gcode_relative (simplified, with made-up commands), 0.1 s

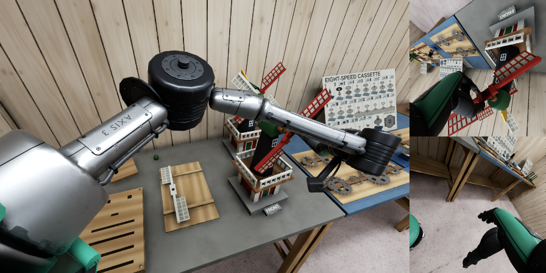R 115 -449 791, 1 1 -100, 100 0 1, 96, tips 15 -12 123, 21 106 124, 4 106 125, -13 107 122, -28 104 102. L 590 18 1179, 65 76 -2, -51 47 72, 9, tips 15 -31 124, 15 -64 125, 7 -45 62, -10 -43 56, -22 -42 51. Base. Head 29 34. Camera 85 42 1464, 72 40 -58, 48 -88 -1

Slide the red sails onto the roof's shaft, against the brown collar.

T2 G91 G1 X1.3 Y0.7 Z-0.1 A0.1 B-0.2 C0.2 S0.0
